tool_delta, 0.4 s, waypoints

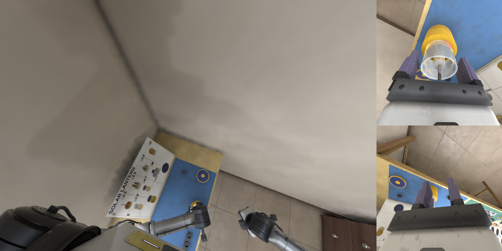R 277 805 -135, -1 100 0, 34 0 -94, 36. L 56 896 -116, -1 100 0, -100 -1 2, 80. Base. Camera 1014, 0 91 42, 100 0 0

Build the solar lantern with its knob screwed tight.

L485497459500500518514
